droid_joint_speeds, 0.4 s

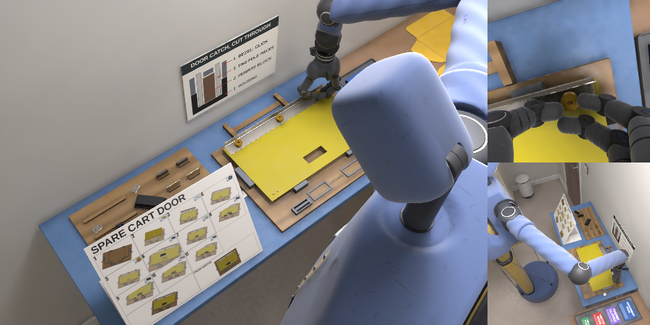R joints 88 77 -120 89 -58 0 -135, 584 -741 35, -1 0 -100, -55 -84 1, 4, tips 0 -18 159, 15 20 161, -15 -4 153. Torso joints 910. Base. Camera 17 407 1402, 36 -46 -81, -79 -62 1

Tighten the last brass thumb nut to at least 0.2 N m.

[0.00, 0.00, 0.00, 0.00, 0.00, 0.00, 0.01, 0.96, 0.000, -0.050, 0.029, 0.000, 0.055, 0.028, 0.000, 0.009, 0.002, 0.000, 0.000, 0.000, 0.000]
